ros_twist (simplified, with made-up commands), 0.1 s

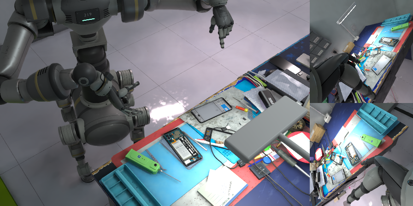R 551 90 160, -17 94 -28, 60 -13 -79, 81, tips 13 -11 103, 20 89 104, 5 90 105, -8 34 56, -18 32 50. L 431 430 252, 0 0 -100, -100 0 0, 61, tips 13 11 103, 13 -89 104, 5 -36 62, -9 -34 55, -18 -33 50. Camera 1293 -98 952, -65 22 -73, 31 95 1

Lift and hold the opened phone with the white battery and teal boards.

right_twist: {linear: {x: -0.041, y: 0.092, z: 0.027}, angular: {x: 0.97, y: 1.45, z: -0.69}}
right_gripper: {position: 0.081}
right_thumb: {thumb_x: 0.000, thumb_y: 0.000, thumb_z: 0.000}
right_index: {index_x: 0.000, index_y: 0.000, index_z: 0.000}
right_middle: {middle_x: 0.000, middle_y: 0.000, middle_z: 0.000}
right_ring: {ring_x: 0.000, ring_y: 0.000, ring_z: 0.000}
right_little: {little_x: 0.000, little_y: 0.000, little_z: 0.000}
left_twist: {linear: {x: 0.000, y: 0.000, z: 0.000}, angular: {x: 0.00, y: 0.00, z: 0.00}}
left_gripper: {position: 0.061}
left_thumb: {thumb_x: 0.000, thumb_y: 0.000, thumb_z: 0.000}
left_index: {index_x: 0.000, index_y: 0.000, index_z: 0.000}
left_middle: {middle_x: 0.000, middle_y: 0.000, middle_z: 0.000}
left_ring: {ring_x: 0.000, ring_y: 0.000, ring_z: 0.000}
left_little: {little_x: 0.000, little_y: 0.000, little_z: 0.000}
